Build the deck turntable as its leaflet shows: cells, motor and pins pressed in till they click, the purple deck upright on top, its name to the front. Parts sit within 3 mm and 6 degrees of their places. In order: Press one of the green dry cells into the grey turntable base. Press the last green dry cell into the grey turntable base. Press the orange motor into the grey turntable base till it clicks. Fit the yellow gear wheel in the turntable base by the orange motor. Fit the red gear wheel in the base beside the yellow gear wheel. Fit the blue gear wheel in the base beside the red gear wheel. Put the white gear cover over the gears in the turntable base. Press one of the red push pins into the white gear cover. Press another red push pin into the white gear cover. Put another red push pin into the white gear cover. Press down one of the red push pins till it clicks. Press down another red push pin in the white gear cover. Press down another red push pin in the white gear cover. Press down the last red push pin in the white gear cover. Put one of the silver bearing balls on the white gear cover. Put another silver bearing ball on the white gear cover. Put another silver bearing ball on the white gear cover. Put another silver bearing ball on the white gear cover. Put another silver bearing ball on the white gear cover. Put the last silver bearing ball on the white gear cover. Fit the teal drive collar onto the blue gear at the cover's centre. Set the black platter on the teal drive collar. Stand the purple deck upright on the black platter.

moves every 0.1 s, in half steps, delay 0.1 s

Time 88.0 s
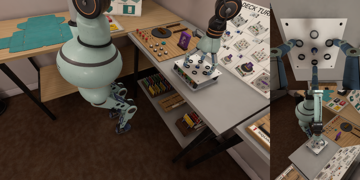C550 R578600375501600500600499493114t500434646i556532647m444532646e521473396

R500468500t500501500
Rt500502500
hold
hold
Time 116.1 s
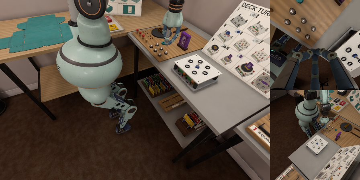C550 R543589408500600500556500417000t500493647i507504647m493504647e493455411

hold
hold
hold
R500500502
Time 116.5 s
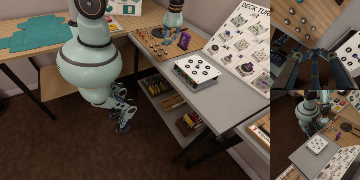C550 R543589408500600499556499417000t500493647i507504647m493504647e493455411

R492500517500498500500t500502498i497498497m504498497
R482498535500494500500t500492499i506504499m494504499
R470498559500490500500t500484499i515509499m485509499
R461498577500488500500t500483499i516510500m483510500
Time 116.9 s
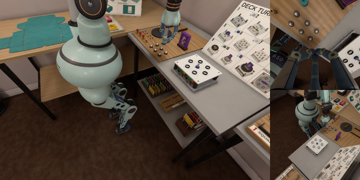C550 R540589413500600499558499419006t500489646i509506646m491505646e492454412

R457500586502488500500t500486500
R455500588502488500500t500493500i506503500m494503500
R455500588501488502500
R455500588501486502500i501500500
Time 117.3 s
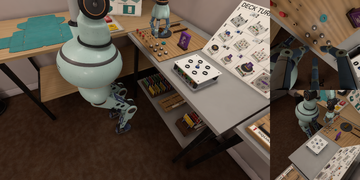C550 R531589432501600499566499424039t500472646i523514646m477514646e486453417

R455502588502486500500
R455502588502488500500
R457504586501488502500
R460506581501488502500
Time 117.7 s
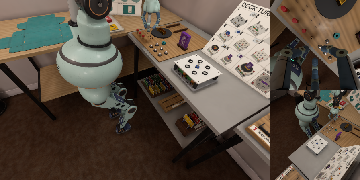C550 R521589451501600498573498431039t500472646i524514646m476514646e484453422

R466510566501490502500
R477510544504494501500
R489508522
hold
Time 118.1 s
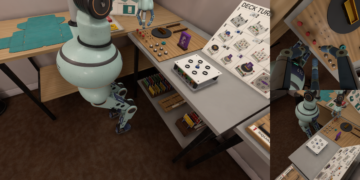C550 R515591463500600499577499436039t500472646i524514646m476514646e485454428

hold
hold
R500522500500492500500
R500544500500484500500
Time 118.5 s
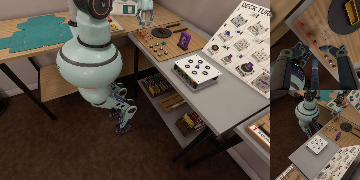C550 R515591463500600500577500437039t500472646i524514646m476514646e485455428

R500554500498482501500
R500550500500484500500
R498530500500490500500
hold
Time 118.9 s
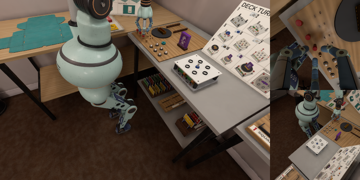C550 R515602463499600499585500447039t500472646i524514646m476514646e492460435

hold
hold
R502512500500500498500t500504500i497498500m504498500
R501524502
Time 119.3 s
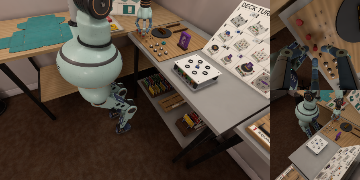C550 R515603463500600499585500447039t500472646i523514646m476514646e493460436

R501524502t500504500i497498500m504498500
R502518500t500504500i496498500m504498500
R500510498t500504500i497498500m504498500
Rt500504500i496498500m504498500
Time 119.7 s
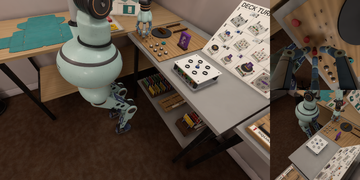C550 R515608464500600499585499447028t500478646i519511646m481511646e496463440

Rt500504500i496498500m504498500
Rt500504500i496498500m504497500
Rt500504500i496498500m504497500
Rt500504500i496498500m504497500
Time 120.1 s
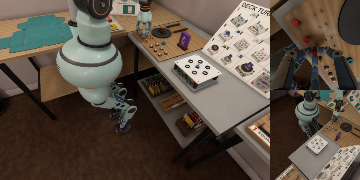C550 R515608464500600499585499447018t500483646i515509646m486508646e496463440

Rt500504500i496497500m504498500
Rt500499500i496497500m500500499
Rt500501500i499499500m502499499
Rt500508496i491495494m511493494
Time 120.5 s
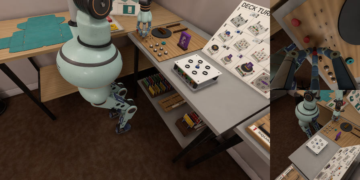C550 R515608464500600499585499447014t500484647i512507647m487507647e496463440

Rt500515493i484491490m518490490
Rt500514493i484491490m517490490
R500498500
R500480500
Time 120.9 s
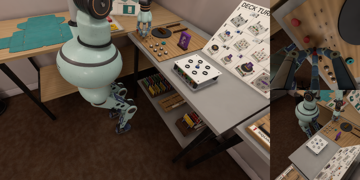C550 R515608464500600499585499447010t500487646i511506646m489507646e496463440

R502460499
R519446488500504500500
R543440475500508500500t500514492i483491489m517489489
R563450459500512500500t500515492i482490488m518488488
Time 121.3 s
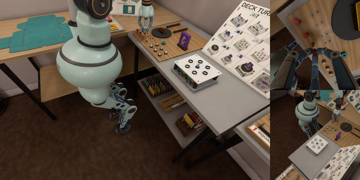C550 R518598462500600499584499445010t500487646i511506646m489507646e492459434

R574464447500514500500t500516491i480489486m520487486
R578476440500516500500t500518490i479487485m522486484
R578482438498516500500
R578486432498518500500
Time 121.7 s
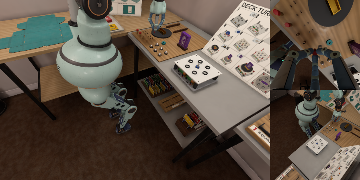C550 R534591450500600500577500436010t500487646i510506646m489506646e491456425

R572490429498518500500
R569492426498518500500
R565494423499518498500
R560496418499518498500
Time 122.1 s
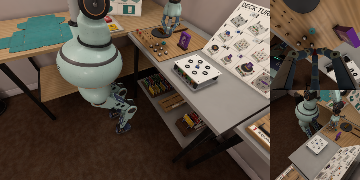C550 R550588434500600500568500426009t500487646i511506646m489506646e497457420

R557498415498518500500
R552500409498518500500
R546502408498518500500
R540502407498518500500
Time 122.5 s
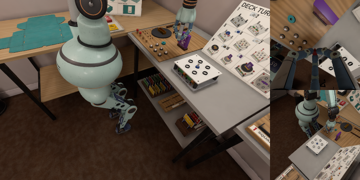C550 R561588415500600500557500418009t500487646i511506646m489506646e503460414

R535504405498518500500
R531506403498518500500
R525506401498518500500m521485484
R519506400498518500500
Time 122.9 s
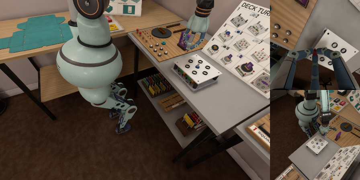C550 R569589394499600500545501411009t500487646i511506646m489506646e509463406

R513508400498518500500
R509510399498518500500
R507512401498516500500
R501516400498516500500
